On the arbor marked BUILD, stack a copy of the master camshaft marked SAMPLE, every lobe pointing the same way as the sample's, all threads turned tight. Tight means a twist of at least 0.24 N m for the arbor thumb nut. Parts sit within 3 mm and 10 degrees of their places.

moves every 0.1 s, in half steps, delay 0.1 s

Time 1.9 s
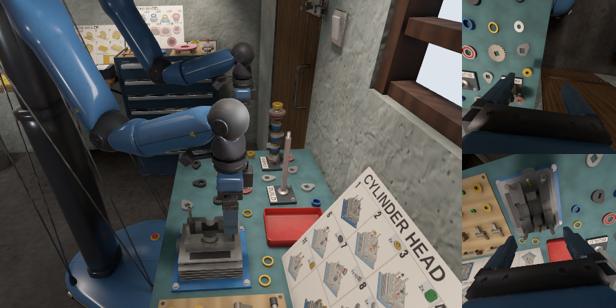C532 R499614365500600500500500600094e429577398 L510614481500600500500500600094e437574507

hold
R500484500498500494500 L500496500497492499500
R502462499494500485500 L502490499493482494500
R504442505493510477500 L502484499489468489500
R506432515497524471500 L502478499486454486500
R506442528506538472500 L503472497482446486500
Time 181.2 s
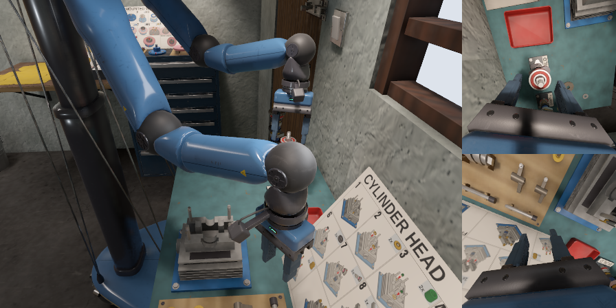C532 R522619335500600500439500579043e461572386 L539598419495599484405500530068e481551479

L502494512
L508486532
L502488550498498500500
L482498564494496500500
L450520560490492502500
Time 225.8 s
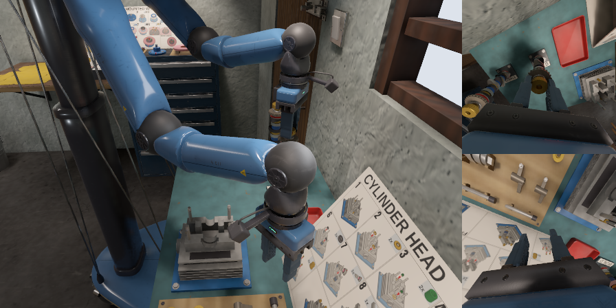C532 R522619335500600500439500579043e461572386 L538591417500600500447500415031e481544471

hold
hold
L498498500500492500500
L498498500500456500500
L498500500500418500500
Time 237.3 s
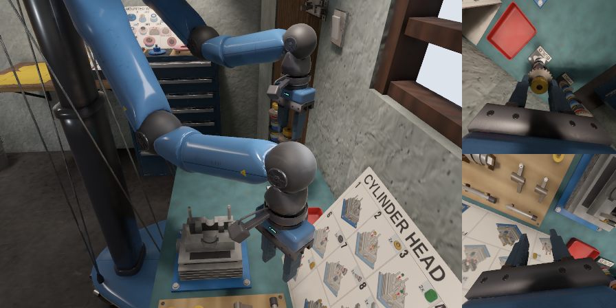C532 R522619335500600500439500579043e461572386 L538592417500600500440500580039e481544471

hold
L502498500498508498500
L502498500498542498500
L502500498500580500500
L500500498500598500500
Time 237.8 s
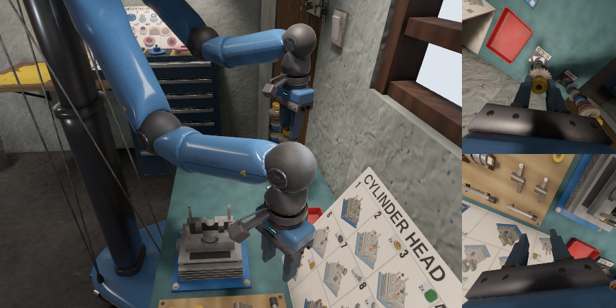C532 R522619335500600500439500579043e461572386 L538592417500600500459500591031e481544471

L500498498500600500500
L500498498500600500500
L500498498500600500500
L500498498500600500500
L500500498500602500500
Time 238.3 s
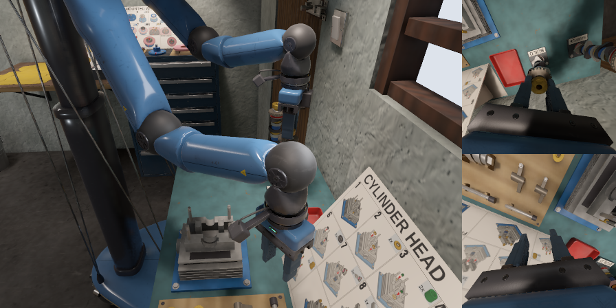C532 R522619335500600500439500579043e461572386 L538592417500600500550500586031e481544471

L500500498500600500500
L500498498500600500500
L500498498500600500500
L500498498500600500500
L500498498500602500500
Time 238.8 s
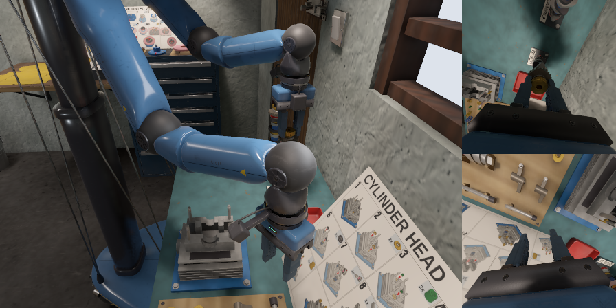C532 R522619335500600500439500579043e461572386 L538592417500600500600500509031e481544471

L500498498500602500500
L500498498500602500500
L500500500500602500500
L500500502500602500500
L502500500500598500500
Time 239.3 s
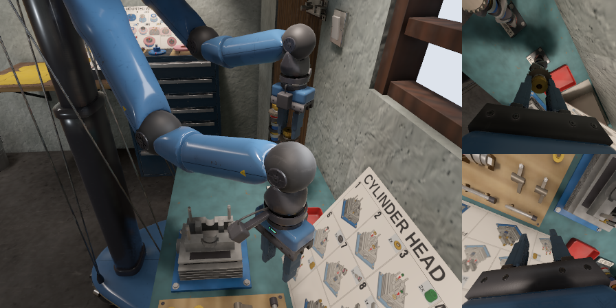C532 R521619335500600500439500579043e461572386 L538592416500600500566500425031e481544471

L500500500500562500500
L500500500500522500500
L500500500500504500500
hold
L500500500500502500500
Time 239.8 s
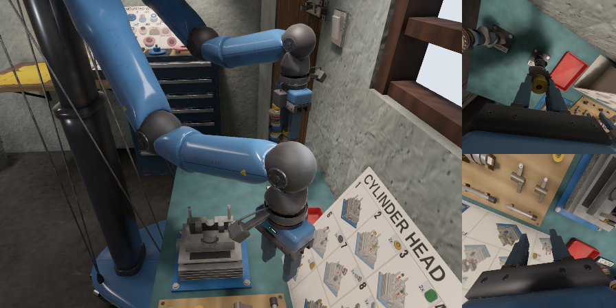C532 R522619335500600500439500579043e461572386 L538592417500600500535500406031e481544471

L500500500500512500500
L500500500500520500500
L500500498500516500500
L500500498500510500500
hold
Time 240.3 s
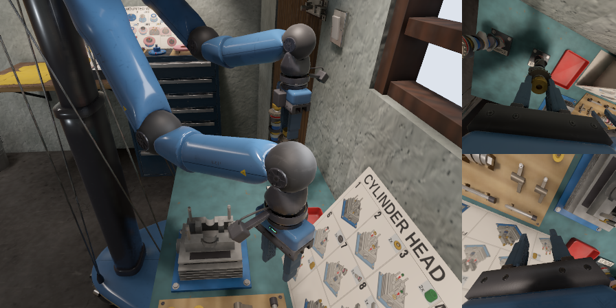C532 R522619335500600500439500579043e461572386 L538592417500600500527500404031e481544471

hold
L500500500500504500520
hold
hold
hold
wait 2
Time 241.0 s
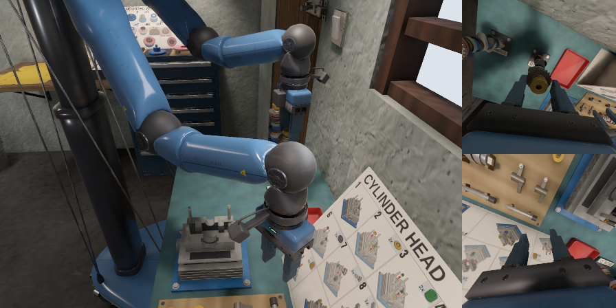C532 R522619335500600500439500579043e461572386 L538592417500600500525500403051e481544471

L500492500494500494500
L500480500486500486500
L492470508480500480500
L478466522478500476500
L466466532478500476500
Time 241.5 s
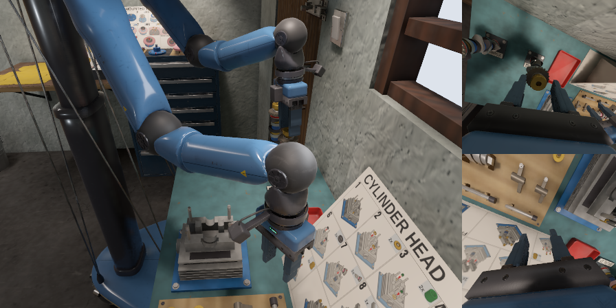C532 R522619335500600500439500579043e461572386 L538588417509599491524489404051e477552475

L450468546480500478500
L432470564482500482500
L422474574484500486500
L422476574486500486500
L436480564490500488500
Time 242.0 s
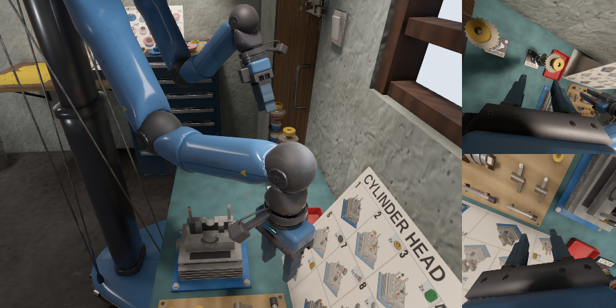C532 R522619335500600500439500579043e461572386 L523579431528592473520466408051e459572492

L454486546492500492500
L472492526496500496500
hold
hold
hold
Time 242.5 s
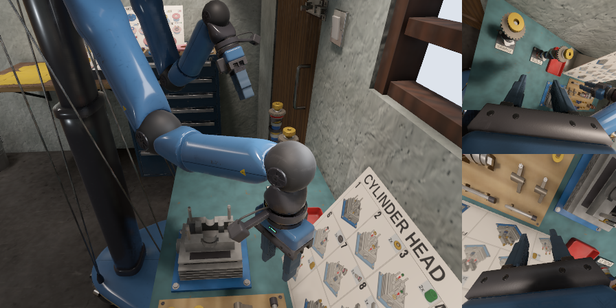C532 R521619335500600500439500579043e461572386 L512576442535587467517459410051e449579502

hold
hold
hold
hold
hold
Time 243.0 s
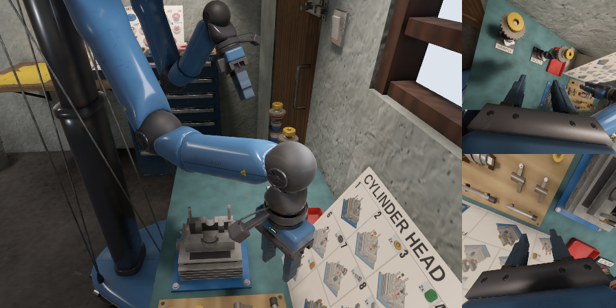C532 R522619335500600500439500579043e461572386 L512576442535588467517459410051e449579502

L500500500
hold
hold
hold
hold
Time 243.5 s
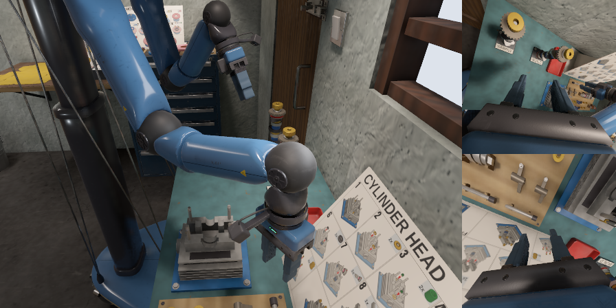C532 R522619335500600500439500579043e461572386 L512576442535588467517459410051e449579502

hold
hold
hold
hold
hold
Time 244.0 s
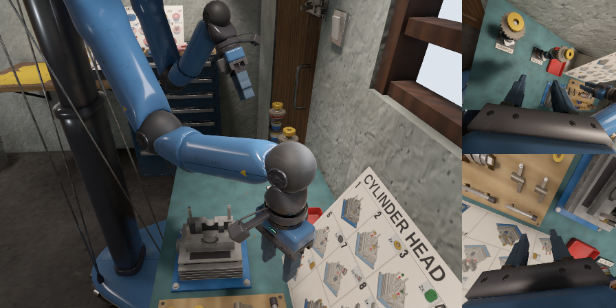C532 R522619335500600500439500579043e461572386 L512576442535588467517459410051e449579502

done
